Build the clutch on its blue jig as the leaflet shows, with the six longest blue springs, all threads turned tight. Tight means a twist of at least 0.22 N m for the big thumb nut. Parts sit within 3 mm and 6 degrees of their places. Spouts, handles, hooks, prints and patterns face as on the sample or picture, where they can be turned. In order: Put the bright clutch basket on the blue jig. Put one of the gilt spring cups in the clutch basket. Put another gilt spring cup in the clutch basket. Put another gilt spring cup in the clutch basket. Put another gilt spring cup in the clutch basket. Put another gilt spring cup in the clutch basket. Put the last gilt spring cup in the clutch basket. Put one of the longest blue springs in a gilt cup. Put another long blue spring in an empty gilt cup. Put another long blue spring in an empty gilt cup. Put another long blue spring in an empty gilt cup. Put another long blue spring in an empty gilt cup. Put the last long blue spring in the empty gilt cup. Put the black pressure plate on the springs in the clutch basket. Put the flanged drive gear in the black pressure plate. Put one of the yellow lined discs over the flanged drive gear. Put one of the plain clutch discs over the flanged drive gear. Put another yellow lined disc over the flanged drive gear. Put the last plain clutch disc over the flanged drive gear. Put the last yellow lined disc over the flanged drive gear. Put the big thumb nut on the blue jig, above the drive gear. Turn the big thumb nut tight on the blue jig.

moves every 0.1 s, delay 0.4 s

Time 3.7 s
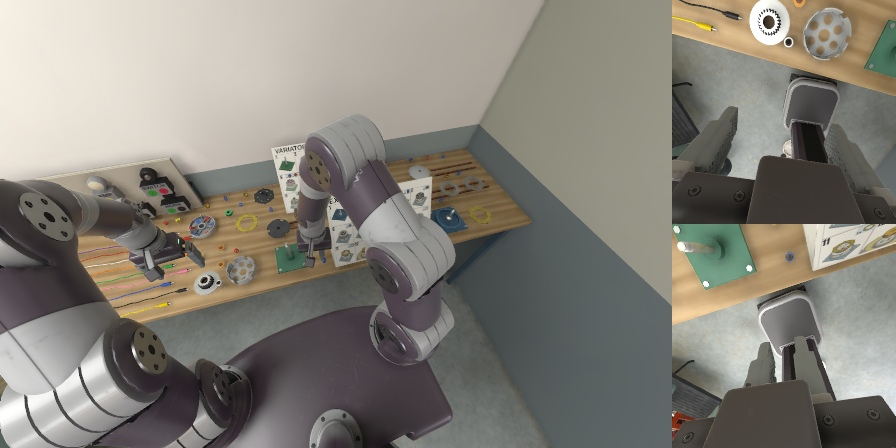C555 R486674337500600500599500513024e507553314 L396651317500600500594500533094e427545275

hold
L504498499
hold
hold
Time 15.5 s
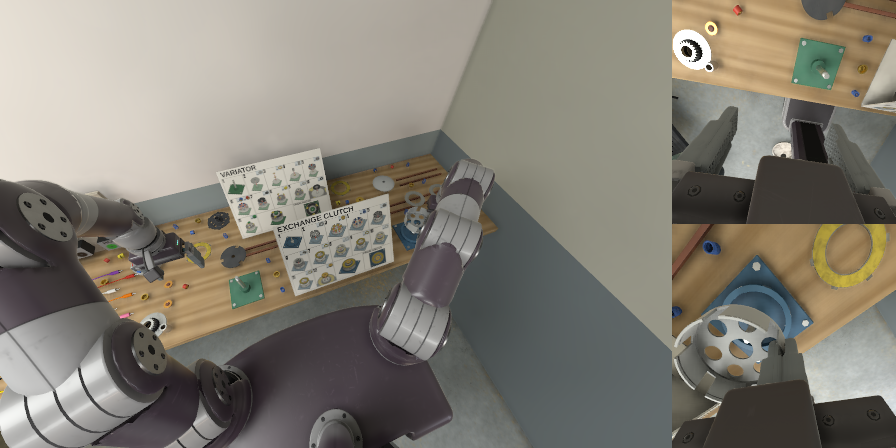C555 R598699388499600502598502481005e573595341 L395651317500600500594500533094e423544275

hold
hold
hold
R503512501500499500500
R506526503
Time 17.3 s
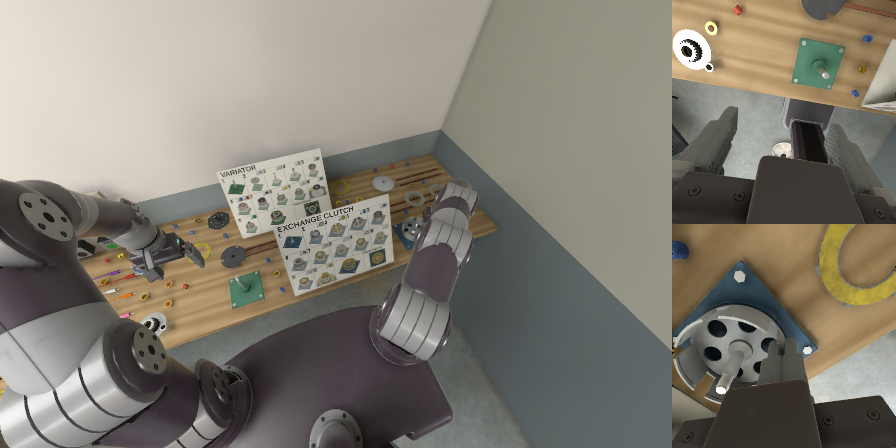C555 R600717389499600501598501482005e574614342 L395651317500600500594500533094e423544276

R500498499
R500496498
R500489498
R499481499
R499470499
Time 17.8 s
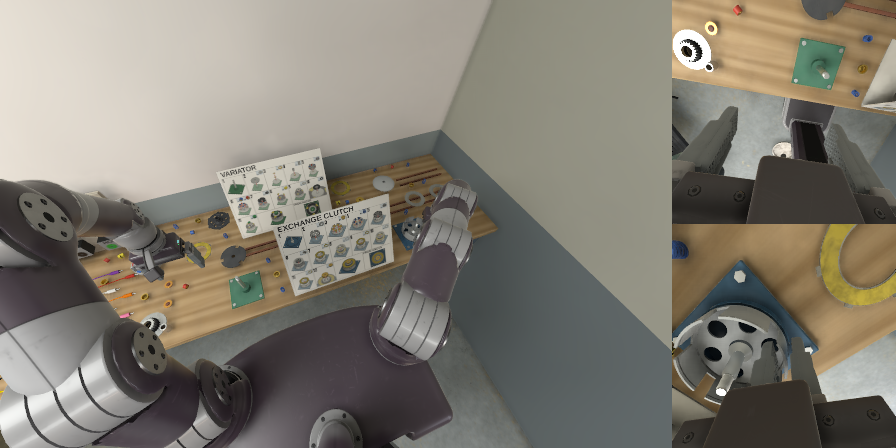C555 R600717389499600501598501482018e574614342 L395651317500600500594500533094e423544276

R498461498500500500523
R496453497500501500500
R494446497500502500500
R491445496500502501500
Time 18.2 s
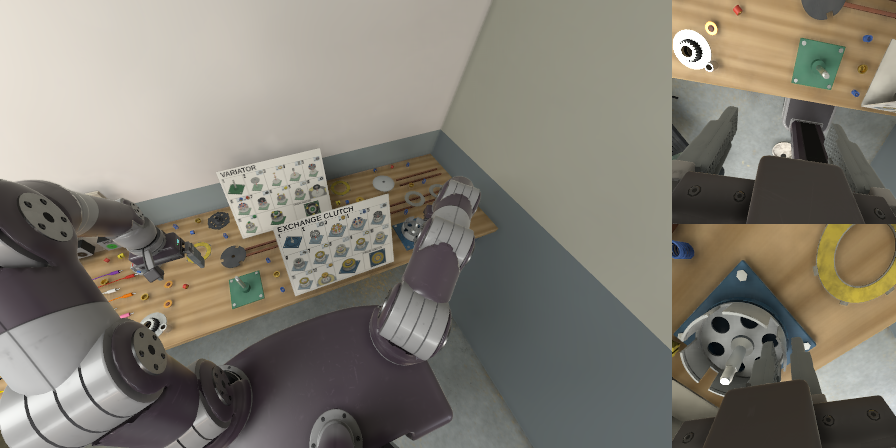C555 R600712389499600501598501482018e574606342 L395651317500600500594500533094e423544276

R488446496499502501500
R483449493499502500500
R476453489499502500500
R466463482499503501500
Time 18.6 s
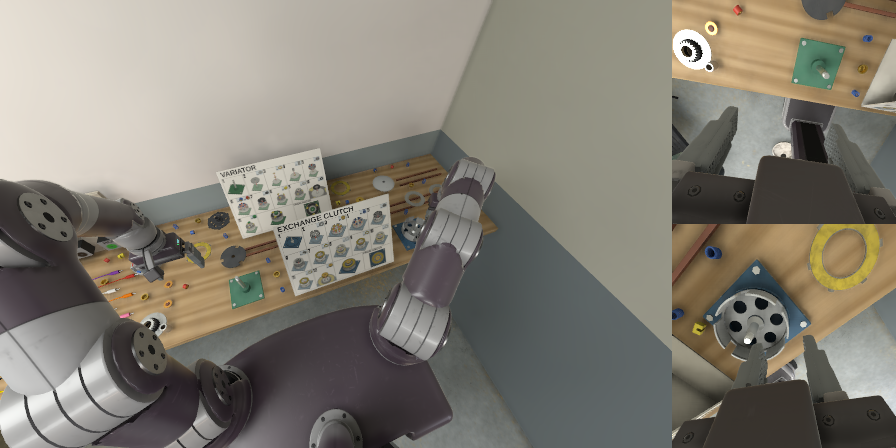C555 R599694389499600502598501481041e572591340 L395651317500600500594500533094e423544276

R458473477
R454484473499502501500
R452493471499503501500
R453497471
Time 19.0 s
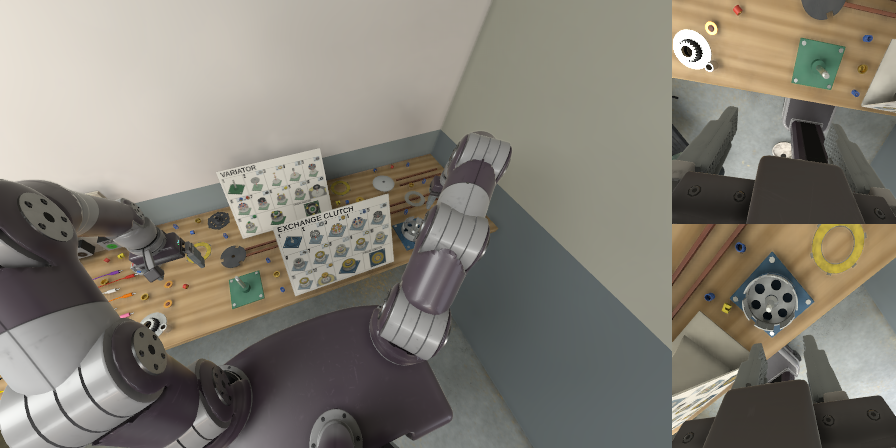C555 R592672387500600502597501477041e566572335 L395651317500600500594500533094e423544276

R453499472499502500500
R453500472499503500500
R453500471
R452500470499502501500
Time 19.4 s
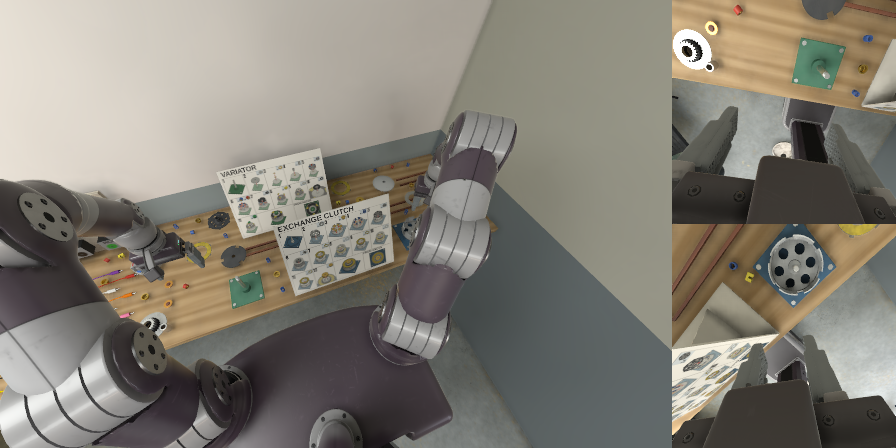C555 R573664377499600502596501473041e555558328 L396651317500600500594500533094e423544276

R452500470499503501500
R452499472
R451499474500502501500
R451500477500502501500
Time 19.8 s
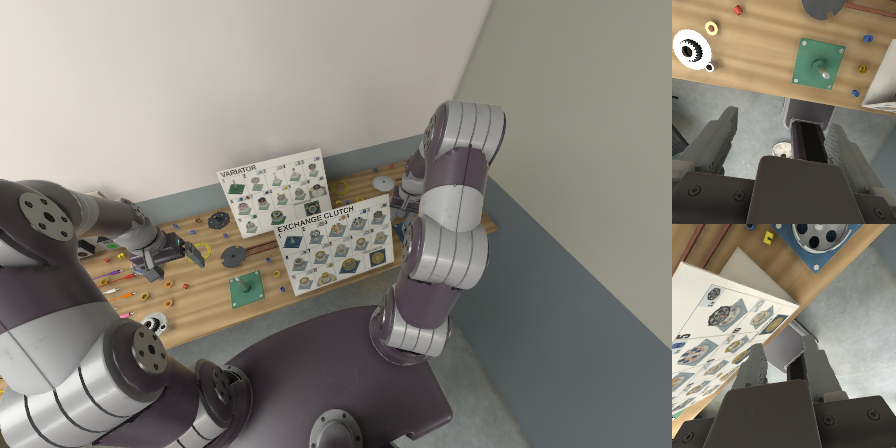C555 R553664365500600502596501470041e544551321 L396651317500600500594500533094e423545276

R450500480500502501500
R449500483500503501500
R448500486501502500500
R447499489501502500500
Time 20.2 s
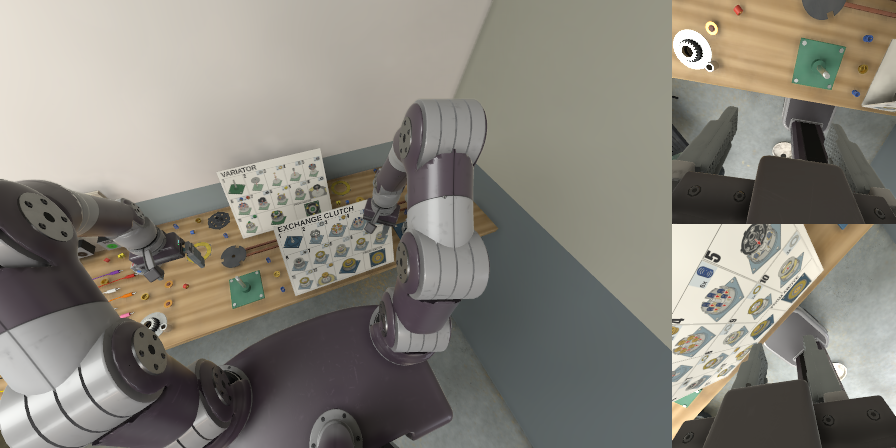C555 R529664352500600502594501466041e530546314 L396651317500600500594500533094e423545276

R446499491501502500500
R446500493501502500500
R446500494501502500500
R446499494501502501500
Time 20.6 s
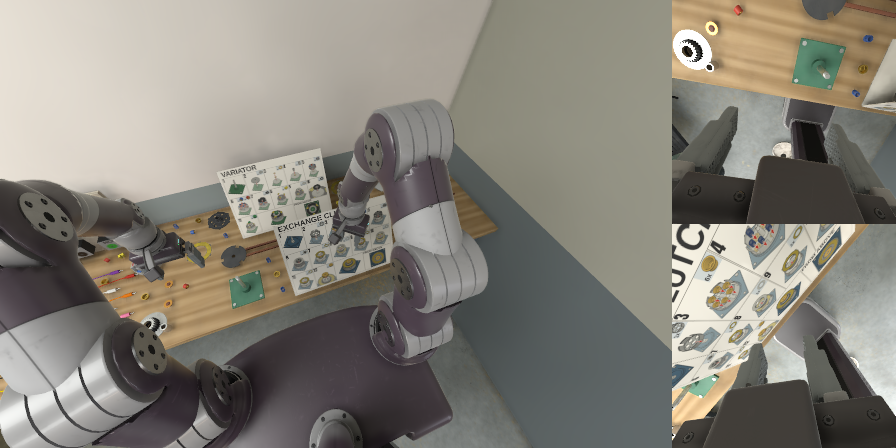C555 R509664346501600504593500464041e521546311 L396651317500600500594500533094e424545276

R446499494502503501500
R446500494502503500500
R446501494501502500500
R447508494501502500500
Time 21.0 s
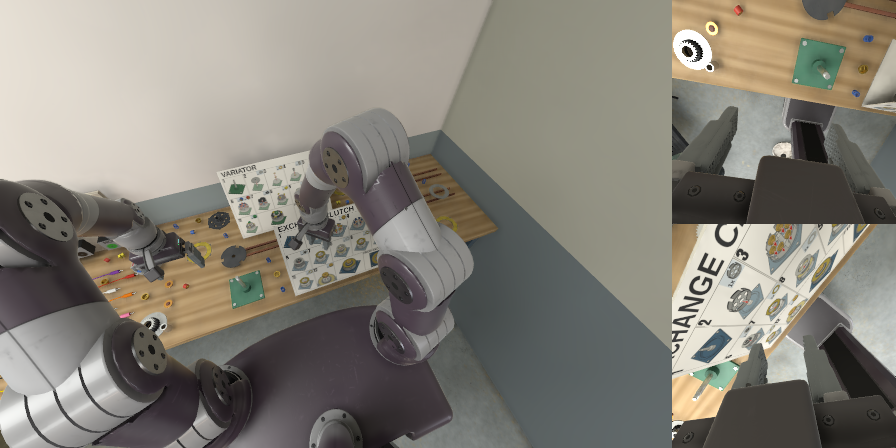C555 R485664344503600505592499461041e508548309 L396651317500600500594500533094e424544276

R451516495502502500500
R460529496502502500500
R470540497502502500500
R482548498502502500500
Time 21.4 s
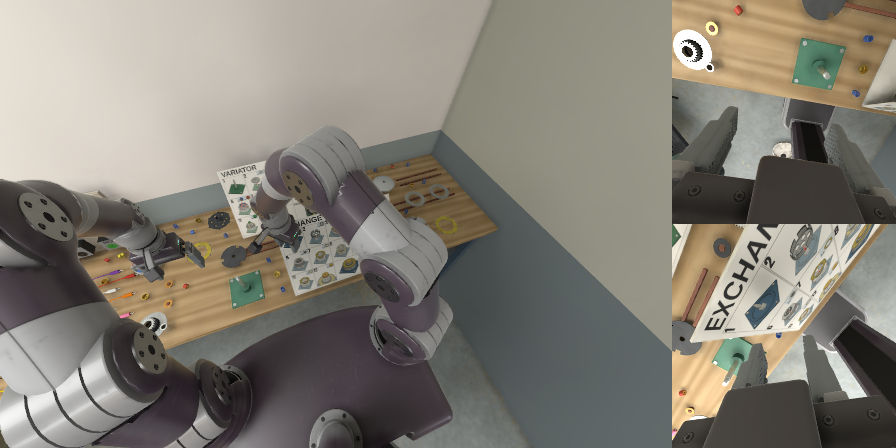C555 R461664342505600508590499457041e495554307 L396651317500600500594500533094e424544276

R492552499502502501500
R498553500502502501500
R500553500502502500500
R501547500502502500500
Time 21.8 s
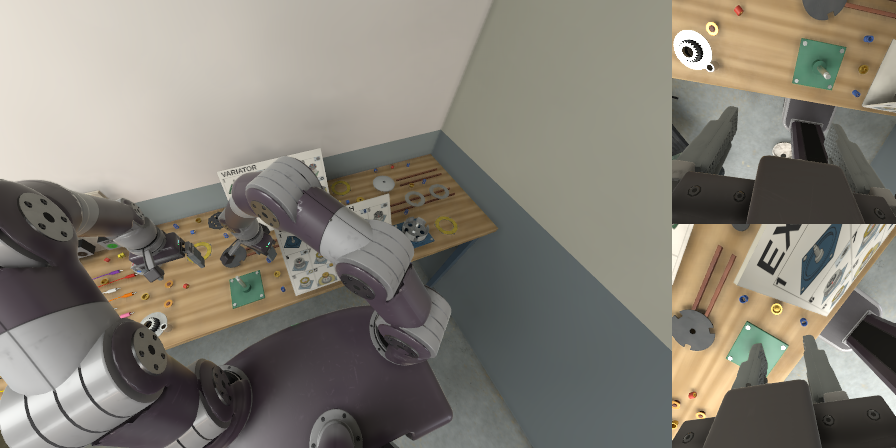C555 R444677340507599510589499454041e481568308 L396651317500600500594500533094e424544276

R501539500502501500500
R501522499
R501507499501500501500
hold
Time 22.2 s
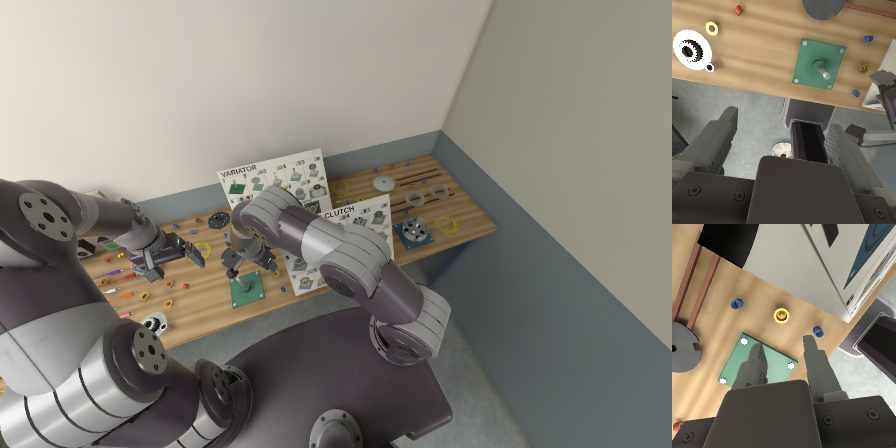C555 R441700340508599512587499451041e473586311 L396651317500600500594500533094e424544276

hold
hold
hold
R502500500
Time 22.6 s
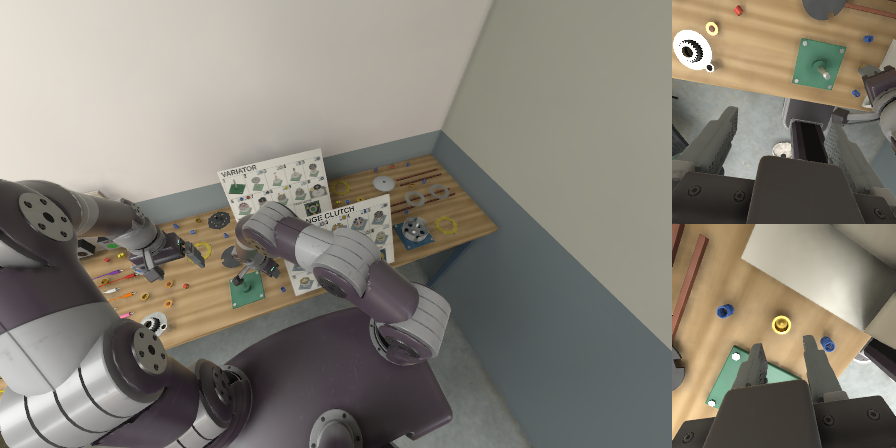C555 R442711340508599514586500450041e471595312 L396651317500600500594500533094e424544276

R503500500
hold
hold
hold
R502512503
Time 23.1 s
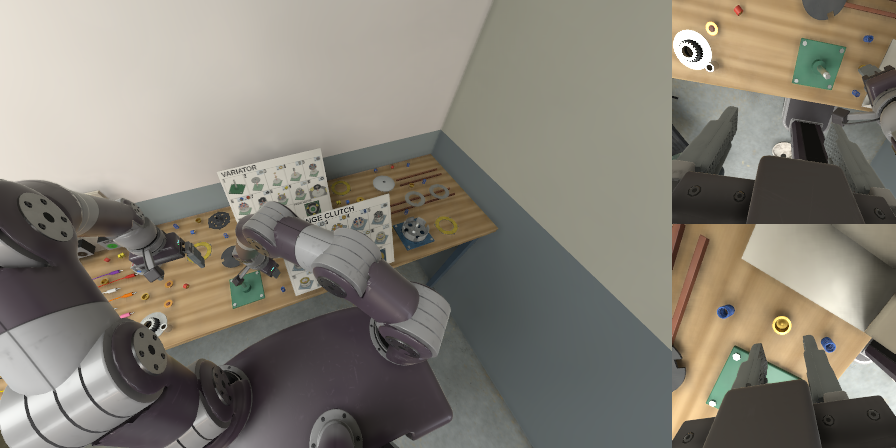C555 R442711340508599514586500450041e471595312 L396651317500600500594500533094e424544276

R502524506
R502525505
R501520503501501501500
R502515501
R502511499
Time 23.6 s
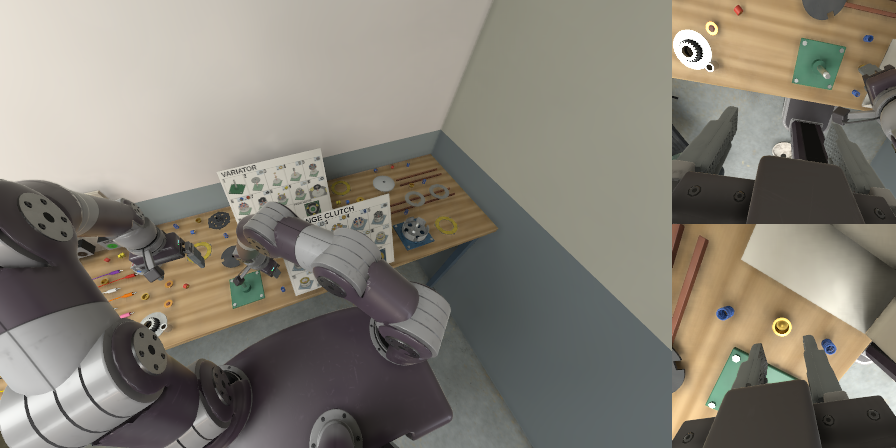C555 R442715341508599514586500450041e471601314 L396651317500600500594500533094e424544276

R501506499
hold
hold
R501499499500500500472
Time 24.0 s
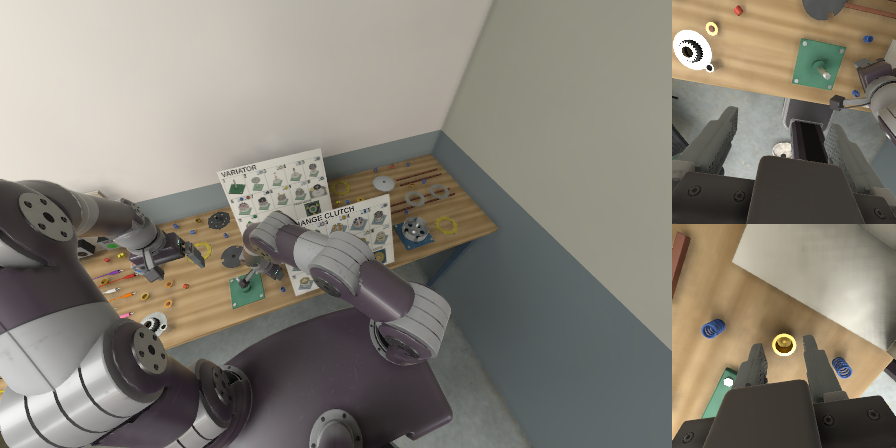C555 R443723342508599514586500449041e471607314 L396651317500600500594500533094e424544276

hold
hold
hold
hold
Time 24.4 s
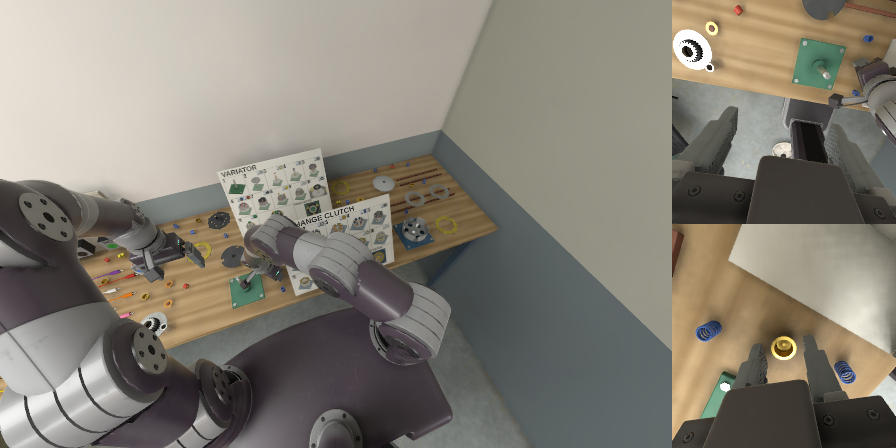C555 R443725342508599514586500449041e470608314 L396651317500600500594500533094e424544276

hold
R501490500
R501479500
R502469499
R502461499e502464499 Le500501501
R502453498
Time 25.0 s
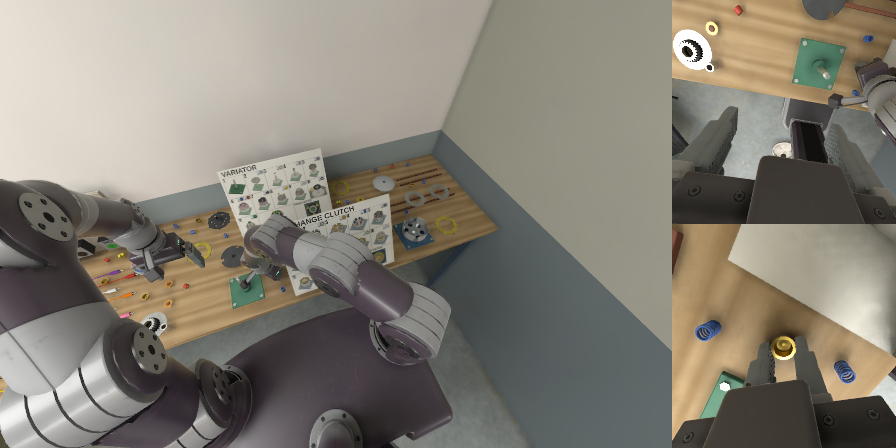C555 R443724342508599514586500449024e471607314 L396651317500600500594500533094e424544276

R502446499500501500500
R502444499499502499500
R503445499499502499500
R506445499
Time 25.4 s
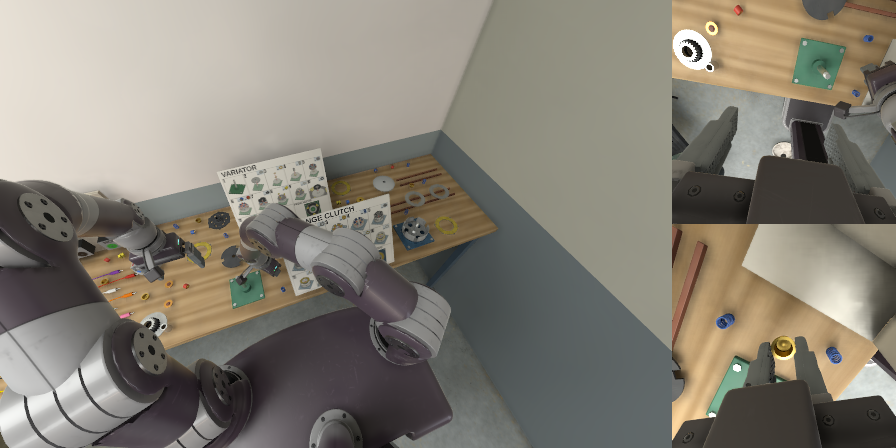C555 R443712342507599514586501449024e471596313 L396651317500600500594500533094e424545276

R511446500500501499500
R522451502
R535460504499502499500
R545472505
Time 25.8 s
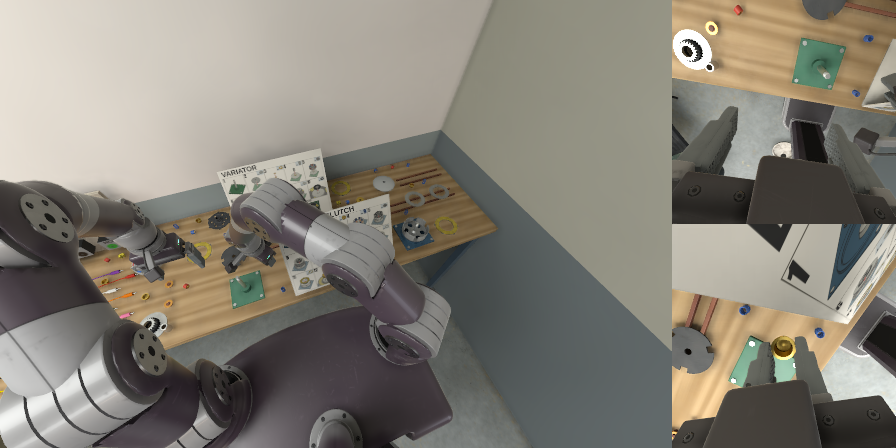C555 R443689342507599514585501447024e476577311 L396651317500600500594500533094e424545276

R552483506500501499500
R555493507500502499500
R556498507
R557499507500501499500
